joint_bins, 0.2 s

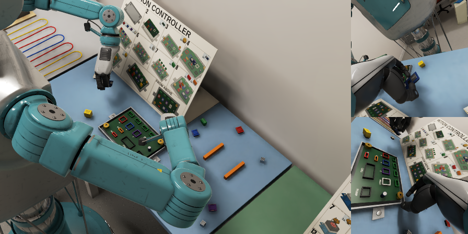R joints 60 57 -90 109 50 -31 15, 420 -179 831, 1 2 -100, 64 77 3, 10, tips 16 28 125, 15 62 125, 7 44 74. L joints 68 30 -82 85 106 -79 -90, 386 94 880, -2 -1 -100, 75 67 -2, 10, tips 17 -28 107, 18 -62 108, 6 -44 68. Torso joints 349. Base. Camera -84 -778 1917, 42 47 -78, 76 -65 1

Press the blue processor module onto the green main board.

121 124 133 136 112 119 143 29 128 128 128 128 130 128 128 128 128 128 127 128 128 128 128 129 0 128 128 128 128 128 128 128 128 128 128 128 128 128
